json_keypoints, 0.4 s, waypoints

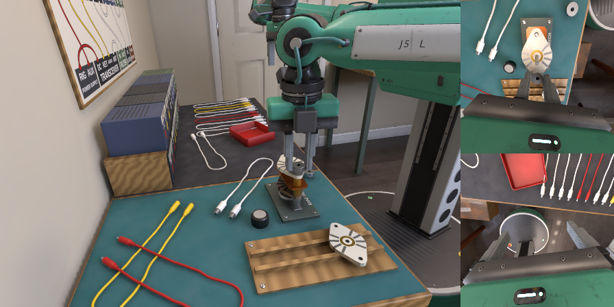R 444 -232 219, 0 0 -100, 0 -100 0, 110. L 675 152 113, 0 1 -100, -88 47 1, 23. Base. Camera 956 490 359, -35 -82 -46, -90 43 -7
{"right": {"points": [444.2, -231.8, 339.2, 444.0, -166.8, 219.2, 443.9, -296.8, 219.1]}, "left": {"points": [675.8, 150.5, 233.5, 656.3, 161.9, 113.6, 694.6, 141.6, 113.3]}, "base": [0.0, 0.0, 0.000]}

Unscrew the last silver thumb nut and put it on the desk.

{"right": {"points": [444.7, -232.2, 339.4, 444.4, -167.1, 219.4, 444.3, -297.1, 219.4]}, "left": {"points": [675.8, 150.6, 233.6, 659.9, 144.2, 113.6, 690.9, 158.8, 113.6]}, "base": [-0.2, 0.2, 0.000]}
